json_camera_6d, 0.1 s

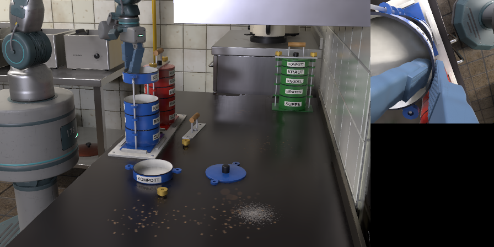R -172 -157 1367, 0 95 32, -63 -25 73, 3. Base. Camera 505, 0 -95 -32
{"arm": {"position": [-0.172, -0.157, 1.367], "rotation": [-0.775, 0.202, -0.599, -0.632, -0.250, 0.734], "gripper": 0.003}, "base": [0.000, 0.000, 0.000]}

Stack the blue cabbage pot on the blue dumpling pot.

{"arm": {"position": [-0.173, -0.148, 1.370], "rotation": [-0.776, 0.202, -0.598, -0.631, -0.248, 0.735], "gripper": 0.000}, "base": [0.000, 0.000, 0.000]}
